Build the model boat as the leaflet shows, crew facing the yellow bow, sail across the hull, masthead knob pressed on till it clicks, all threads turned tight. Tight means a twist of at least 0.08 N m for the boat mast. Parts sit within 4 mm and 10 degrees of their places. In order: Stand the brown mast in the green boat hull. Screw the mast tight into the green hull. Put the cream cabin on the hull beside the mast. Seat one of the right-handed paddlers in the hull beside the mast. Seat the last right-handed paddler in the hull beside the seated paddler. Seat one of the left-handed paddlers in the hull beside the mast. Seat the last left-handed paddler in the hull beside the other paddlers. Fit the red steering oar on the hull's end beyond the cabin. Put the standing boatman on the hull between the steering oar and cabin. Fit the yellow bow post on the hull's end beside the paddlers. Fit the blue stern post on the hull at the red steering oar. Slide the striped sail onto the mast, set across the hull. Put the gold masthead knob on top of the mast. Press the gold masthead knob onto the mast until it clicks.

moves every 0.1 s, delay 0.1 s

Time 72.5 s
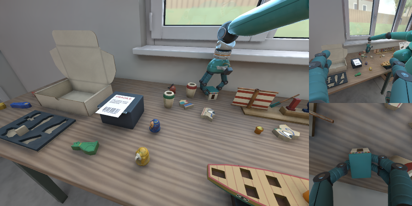C533 R569561375501600500401501490036t500474645i512526647m488526646e588477308 L403462238563511577578500437126t500575645i512426647m488426647e394520167 E480533

R497466495500498501500
R491455486500494502500
R485455475500489503500
R477463464500485505500e530471486
R473469457500483506500e528475485
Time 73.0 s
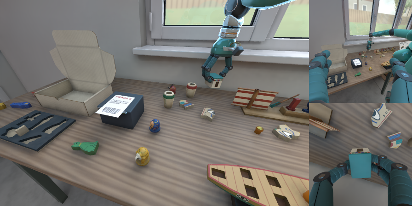C533 R562540365496600501403496475036t500474645i512526647m488526646e601463303 L403462238563511577578500437126t500575645i512426647m488426647e394520167 E480533

R472471455500482506500e524479485
R471472455500481506500
R470470456501481507500
R471471455501482507500
R471472456502482506500
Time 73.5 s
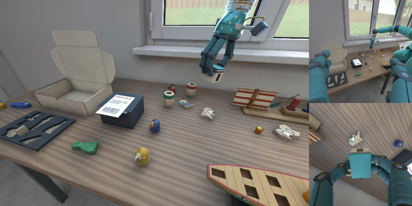C533 R546524341484599499418487444036t500474645i512526647m488526646e613453295 L403462238563511577578500437126t500575645i512426647m488426647e394520167 E480533

R471471456502482506500
R471471455502482507500
R471471455503482507500e505487493
R471471456504482507500e501487496
R471471456504482507500e499489498
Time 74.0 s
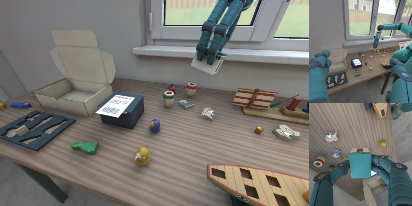C533 R530508316473596499444483419036t500474645i512526647m488526646e616446291 L403462238563511577578500437126t500575645i512426647m488426647e394520167 E480533

R472472456504482506500
R472471455505482506500
R472472455505483506500
R471471456505483507500
R471472456506483507500
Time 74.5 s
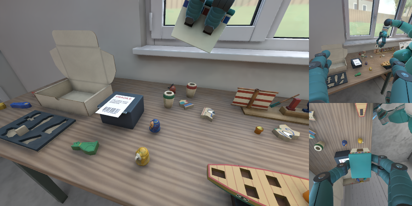C533 R514492292462593498475488404036t500474645i512526647m488526646e611442294 L403462238563511577578500437126t500575645i512426647m488426647e394520167 E480533

R476476462505486506500e482488509
R483483474503490504500e486489506
R491491486502494502500
hold
hold
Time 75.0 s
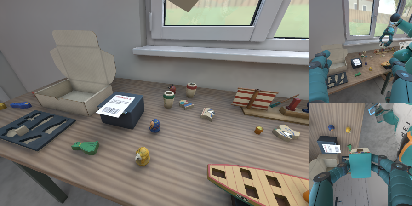C533 R506484280457590497492493401036t500474645i512526647m488526646e604437297 L403462238563511577578500437126t500575645i512426647m488426647e394520167 E480533

R500500500499500501500
hold
R500500500500500500500
B499499499
B496495497
B493490495
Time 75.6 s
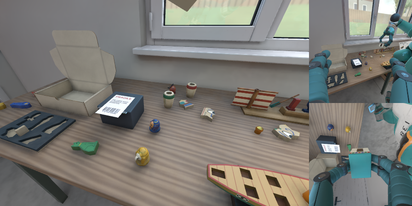C533 R506484280457590497492493401036t500474645i512526647m488526646e605437296 L403462238563511577578500437126t500575645i512426647m488426647e395520167 E480533

B489485492
B485480489
B482476487
B479472485
B476469483
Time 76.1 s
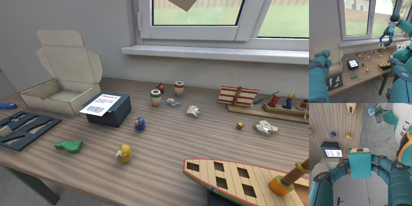C533 R506484280457590497492493401036t500474645i512526647m488526646e607437296 L403462238563511577578500437126t500575645i512426647m488426647e396520167 E480533

B475467482
B474466481
B472465481
B472464480
B473464480
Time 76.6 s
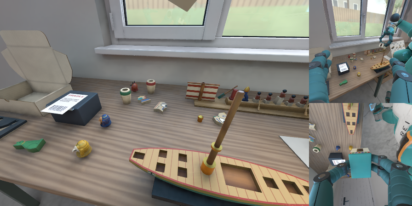C533 R506484280457590497492493401036t500474645i512526647m488526646e607437295 L403462238563511577578500437126t500575645i512426647m488426647e397520167 E480533

B474466481
B475467482
B477470484
B479473485
B482477487
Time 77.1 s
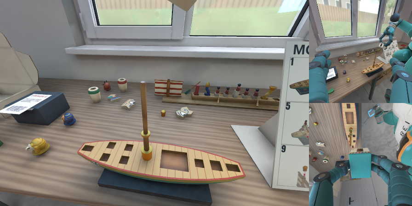C533 R506484280457590497492493401036t500474645i512526647m488526646e606438296 L403462238563511577578500437126t500575645i512426647m488426647e395520167 E480533

B485481489
B489485492
B493490495
hold
hold
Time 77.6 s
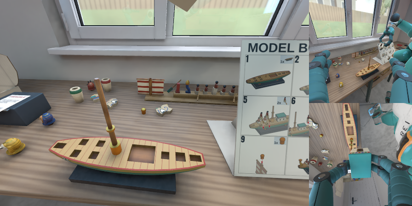C533 R506484280457590497492493401036t500474645i512526647m488526646e604438297 L403462238563511577578500437126t500575645i512426647m488426647e394520167 E480533

hold
hold
hold
R498512502500500497500
R493527506500500493500
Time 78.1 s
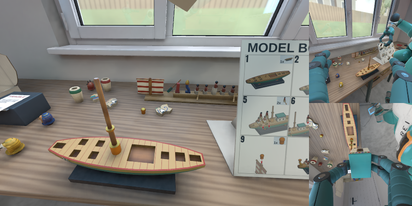C533 R506485280457590497492493401036t500474645i512526647m488526646e602438298 L403462238563511577578500437126t500575645i512426647m488426647e394520167 E480533

R489543510500500488500
R487553512501500485500
R486558512501500485500e453521522
R487558511501501485500
R487558511502501484500
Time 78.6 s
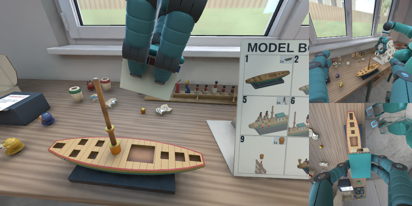C533 R500512285480598497491495401036t500474645i512526647m488526646e580449310 L403462238563511577578500437126t500575645i512426647m488426647e394520167 E480533

R487558511502500484500
R488555510501500487500
R491550508501500491500
R496536504
R499521501500500499500
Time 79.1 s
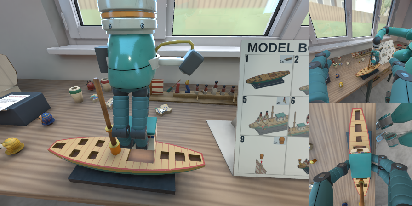C533 R495541290504600499490499400036t500474645i512526647m488526646e561464312 L403462238563511577578500437126t500575645i512426647m488426647e394520167 E480533

R500508500
hold
R500499500
hold
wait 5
R500501500501500499500
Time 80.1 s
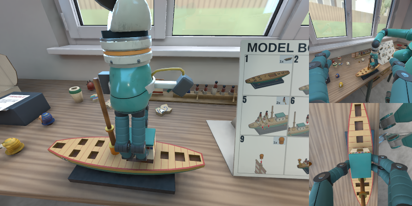C533 R495544290504600499490499400036t500474645i512526647m488526646e561466312 L403462238563511577578500437126t500575645i512426647m488426647e394520167 E480533

R500502499
R499504499
R498505500
R497505500
R497505500
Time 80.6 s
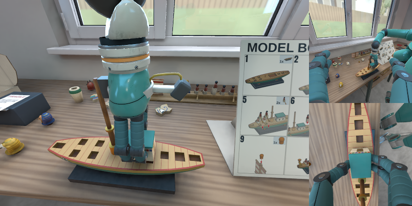C533 R494546290505600500490500400036t500474645i512526647m488526646e559467312 L403462238563511577578500437126t500575645i512426647m488426647e394520167 E480533

R500505500500500502500
R502504500501500504500e508499500
R502503500
hold
hold
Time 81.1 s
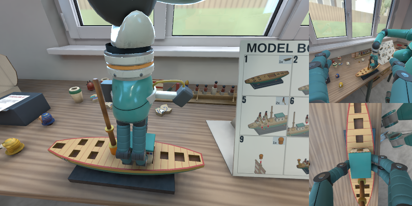C533 R495548290502600500490501400036t500474645i512526646m488526646e561467312 L403462238563511577578500437126t500575645i512426647m488426647e394520167 E480533

hold
R500499500
hold
R501498501
hold
R501500500
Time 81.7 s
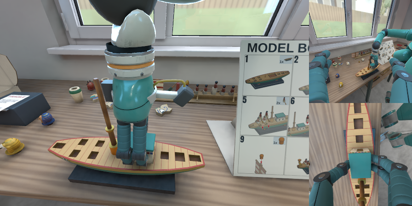C533 R495547290502600500490501400036t500474645i512526646m488526646e562467312 L403462238563511577578500437126t500575645i512426647m488426647e394520167 E480533

hold
R500502500
R500502500
R500502500
hold
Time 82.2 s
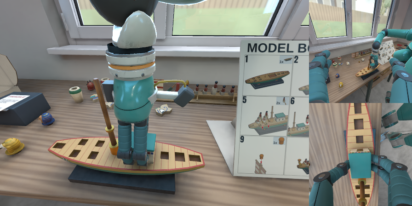C533 R495548290502600500490501400036t500474645i512526646m488526646e562467312 L403462238563511577578500437126t500575645i512426647m488426647e394520167 E480533

hold
hold
R500502500500500501500
R499504500500500502500
R499503500
hold
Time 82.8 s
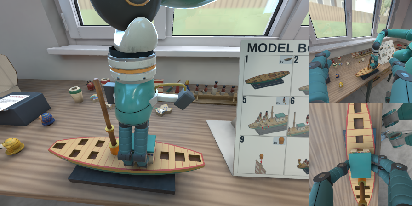C533 R495549290500600500490500400036t500474645i512526646m488526646e562468312 L403462238563511577578500437126t500575645i512426647m488426647e394520167 E480533

hold
R500501500t500505499i500497500m500497500
Rt500501500i500499500m500499500
Rt500498500i500501500m500501500
Rt500497500i500503500m500503500
Rt500496500i500504500m500504500
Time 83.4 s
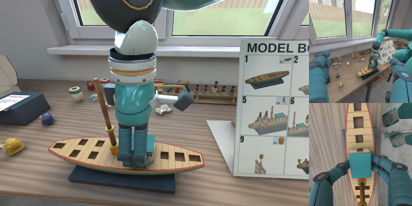C533 R495550290500600500490500400039t500472646i512528647m488528647e562468312 L403462238563511577578500437126t500575645i512426647m488426647e394520167 E480533

Rt500493500i500506500m500506500
hold
Rt500496500
hold
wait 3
R500492500
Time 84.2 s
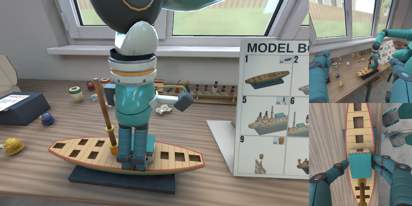C533 R495550290500600500490500400052t500465646i512534647m488534647e562468312 L403462238563511577578500437126t500575645i512426647m488426647e394520167 E480533

R500479500
R500463500
R500448499
R500438500
R501436499e506460496
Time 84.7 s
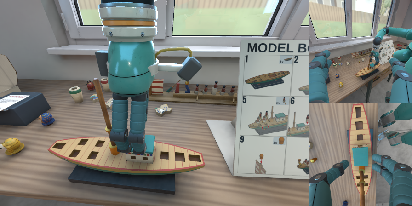C533 R495531290500600501490501400052t500465646i512534647m488534647e565455312 L403462238563511577578500437126t500575645i512426647m488426647e394520167 E480533

R501437500e506461494
R502437502e506464493
R510447512503501500500
R522466527507504501500
R532488539509506501500
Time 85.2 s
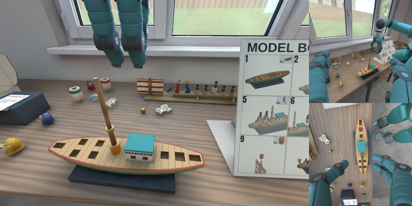C533 R498499294499600504489504401052t500465646i512534647m488534647e573438308 L403462238563511577578500437126t500575645i512426647m488426647e394520167 E480533

R537508545510507501500
R538519547511508502500
R538522547511508503500e542509488
R538522546512507503500
R538521546512507503500
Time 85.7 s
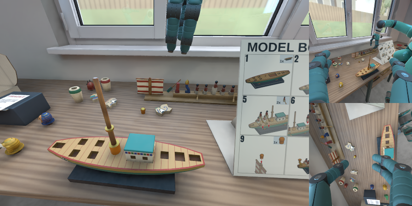C533 R518505319497597523474522406052t500465646i512534647m488534647e596442303 L403462238563511577578500437126t500575645i512426647m488426647e394520167 E480533

R537522546511507503500
R537521546511507504500
R538522546511507504500
R538522546511507504500
R536523547508506504500
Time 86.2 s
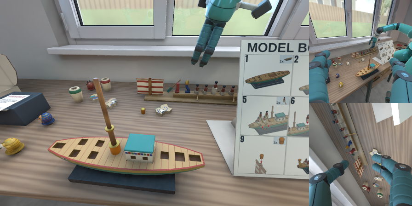C533 R539517345495590543461538416052t500465646i512534647m488534647e612449295 L403462238563511577578500437126t500575645i512426647m488426647e394520167 E480533

R532526548501505504500e506508497
R523527544492504503500
R511525535483502502500
R503524528478500501500
R499525522478499501500
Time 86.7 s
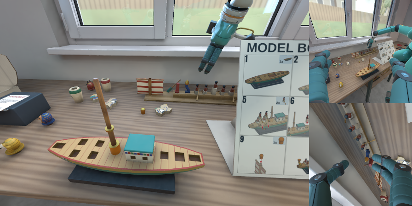C533 R551531367493595531453524415052t500465646i512534647m488534647e605456301 L403462238563511577578500437126t500575645i512426647m488426647e394520167 E480533

R498528518480499501500
R499528513485500501500
R500522507493500500500
R501514502
R500506500
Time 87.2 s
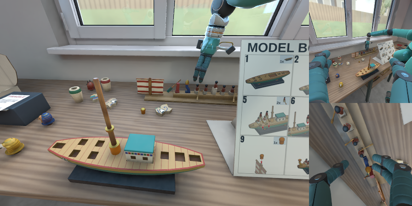C533 R551544373492600504454500411052t500465646i512534647m488534647e590467308 L403462238563511577578500437126t500575645i512426647m488426647e394520167 E480533

hold
R500500501500500500500
R501500501
hold
R500503500t500507500i500493500m500493500
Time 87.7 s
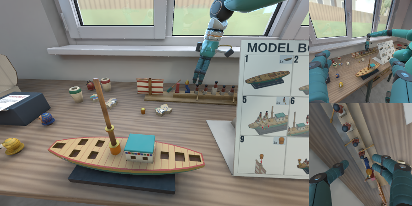C533 R551545373492600504454500411052t500465646i512534647m488534647e590467308 L403462238563511577578500437126t500575645i512426647m488426647e394520167 E480533

R500510500499500499500t500512500i500488500m500488500
R500515500499500498500t500512500i500488500m500488500
R500515500t500512500i500488500m500488500
R501511501t500504499i500497499m500497499
Rt500502500i500498500m500499500
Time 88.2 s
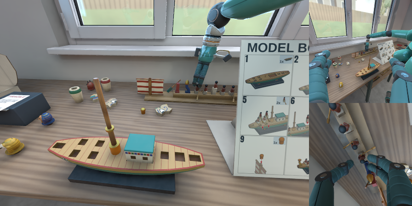C533 R551551373494600503454500411024t500479646i512520647m488520647e588471308 L403462238563511577578500437126t500575645i512426647m488426647e394520167 E480533

R500501500t500502500i500499500m500499500
Rt500505498i500496499m500496499
Rt500501500i500499500m500499500
Rt500501500i500499500m500499500
Rt500502501i500496501m500497501
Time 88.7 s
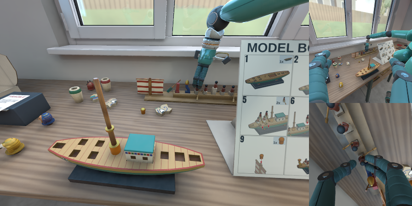C533 R551552373494600503454500411019t500482645i512518646m488518646e588471308 L403462238563511577578500437126t500575645i512426647m488426647e394520167 E480533

Rt500504500
Rt500504500i500495500m500496500
Rt500504500i500494500m500495500
Rt500504501i500494500m500495500
Rt500504500i500494500m500495500
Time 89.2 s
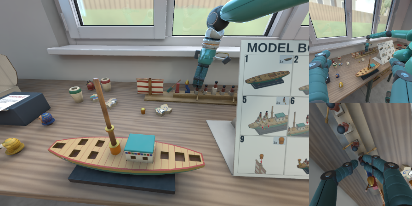C533 R551552373494600503454500411007t500487645i512511647m488513647e588471308 L403462238563511577578500437126t500575645i512426647m488426647e394520167 E480533

Rt500505500i500494500m500495500
Rt500505500i500495500m500495500
Rt500501500i500499500m500499500
Rt500501499i500499499m500499499
hold
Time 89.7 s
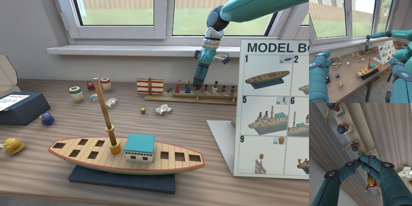C533 R551552373494600503454500411001t500490646i512507647m488510647e588471308 L403462238563511577578500437126t500575645i512426647m488426647e394520167 E480533

Rt500503499i500497499m500497499
hold
hold
R500498500
R500493500
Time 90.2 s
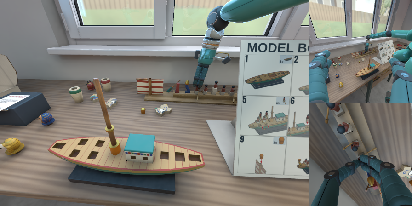C533 R551552373494600503454500411000t500491646i512506647m488509647e588471308 L403462238563511577578500437126t500575645i512426647m488426647e394520167 E480533

R500484500
R497473496500503500500e507481499
R490461488500509502500e514472496
R481457477500516504500
R472465466500525506500
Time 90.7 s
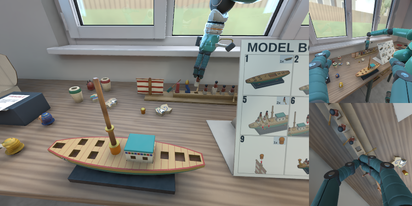C533 R546535368491599505442499418000t500491646i512506647m488509647e594460306 L403462238563511577578500437126t500575645i512426647m488426647e394520167 E480533

R466475459500530507500
R464478456499532508500
R463479455498533509500
R463479455497533509500e504484496
R463479456497532510500e500483497
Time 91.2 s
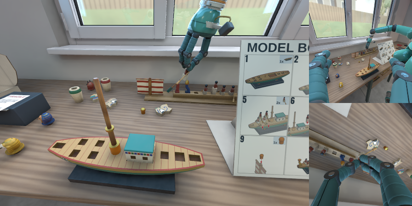C533 R527523345482598513407488464000t500491646i512506647m488509647e601451302 L403462238563511577578500437126t500575645i512426647m488426647e394520167 E480533

R463479456496532510500e495488500
R463478456495532511500
R464481455494532511500
R464479456495532511500
R464479456494532512500
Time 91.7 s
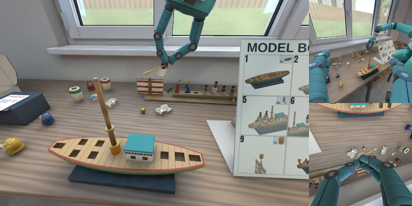C533 R507511321473594520408469523000t500491646i512506647m488509647e596445304 L403462238563511577578500437126t500575645i512426647m488426647e394520167 E480533

R463479456493531513500
R463479455492530513500e467488509
R464479456492530513500
R464479456491530514500
R468481461492527513500
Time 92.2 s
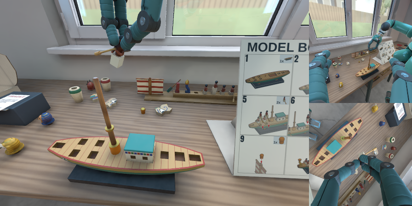C533 R486499297463589526445456571000t500491646i512506647m488509647e577440308 L403462238563511577578500437126t500575645i512426647m488426647e394520167 E480533

R477487472494520509500
R487493484496512506500
R495497493
hold
hold
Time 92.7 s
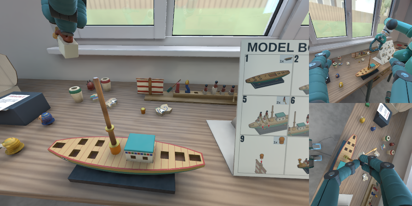C533 R479495288460587529465456583000t500491646i512506647m488509647e567438309 L403462238563511577578500437126t500575645i512426647m488426647e394520167 E480533

hold
R497503502495505500500
R495507504490512499500
R493511506485518498500
R492514508482523497500e487508502
R491515508482526496500
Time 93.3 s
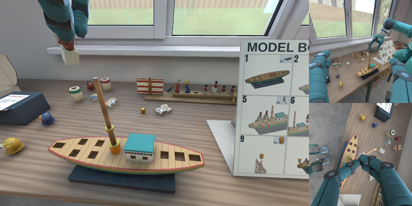C533 R477499290467592521482472594000t500491646i512506647m488509647e563441310 L403462238563511577578500437126t500575645i512426647m488426647e394520167 E480533

R491515508483527495500
R491516508483527494500
R491518508484527493500
R492528507487525493500
R493540506490522494500
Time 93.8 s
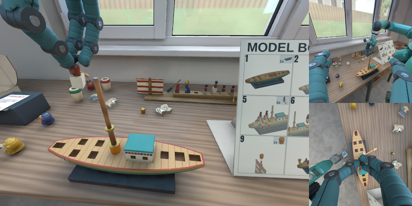C533 R473508294484599503531502595000t500491646i512506647m488509647e553448311 L403462238563511577578500437126t500575645i512426647m488426647e394520167 E480533

R496545504494514496500
R498545502497506498500e493523501
R499544501e495522500
R500542500e497522500
R500531500
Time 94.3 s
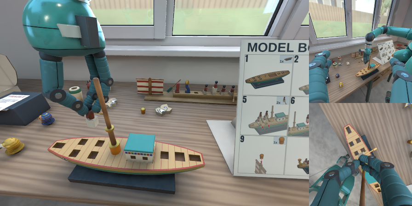C533 R471533295490599497548508587000t500491646i512506647m488509647e549462311 L403462238563511577578500437126t500575645i512426647m488426647e394520167 E480533

R500520500
R500508500
R500502500
R500500500
hold
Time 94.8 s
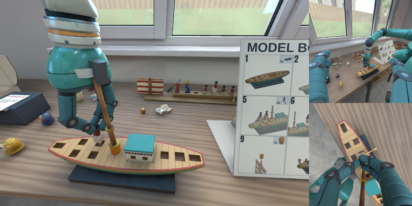C533 R471540295490599497548508588000t500491646i512506647m488509647e548465311 L403462238563511577578500437126t500575645i512426647m488426647e394520167 E480533

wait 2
R498502501
R497504501
R499505500
R501505500
R502505499
